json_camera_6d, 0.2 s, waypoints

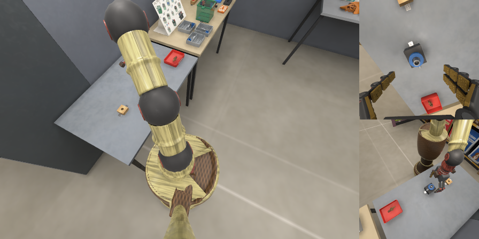R -269 -324 1006, 4 29 96, -70 -68 23, 129. Camera 935, 0 -46 -89
{"arm": {"position": [-0.269, -0.324, 1.006], "rotation": [-0.717, 0.675, -0.173, -0.696, -0.680, 0.232], "gripper": 0.129}}

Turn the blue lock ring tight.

{"arm": {"position": [-0.269, -0.330, 0.997], "rotation": [-0.657, 0.752, -0.051, -0.750, -0.647, 0.139], "gripper": 0.132}}
